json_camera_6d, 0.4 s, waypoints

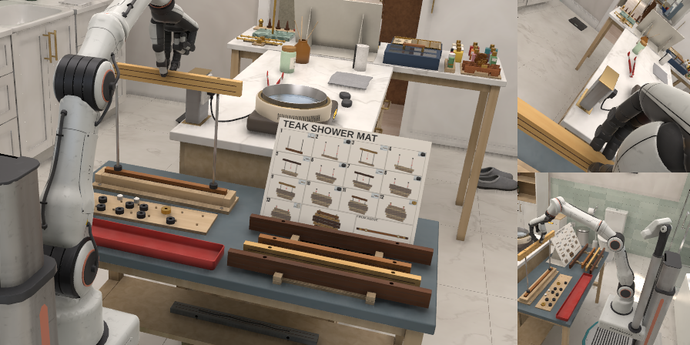R -251 -284 1746, -6 92 39, 27 -37 89, 12, tips 22 50 176, 34 83 178, 9 83 177, -14 61 80, -31 59 72. Base. Camera 856, 7 -91 -41
{"arm": {"position": [-0.251, -0.284, 1.746], "rotation": [-0.962, -0.158, 0.222, 0.266, -0.366, 0.892], "gripper": 0.012, "thumb": [0.022, 0.050, 0.176], "index": [0.034, 0.083, 0.178], "middle": [0.009, 0.083, 0.177], "ring": [-0.014, 0.061, 0.080], "little": [-0.031, 0.059, 0.072]}, "base": [0.000, 0.000, 0.000]}

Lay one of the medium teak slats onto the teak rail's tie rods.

{"arm": {"position": [-0.252, -0.275, 1.749], "rotation": [-0.962, -0.159, 0.223, 0.267, -0.366, 0.891], "gripper": 0.000, "thumb": [0.026, 0.082, 0.163], "index": [0.031, 0.066, 0.172], "middle": [0.008, 0.067, 0.170], "ring": [-0.015, 0.061, 0.080], "little": [-0.030, 0.059, 0.073]}, "base": [0.000, 0.000, 0.000]}
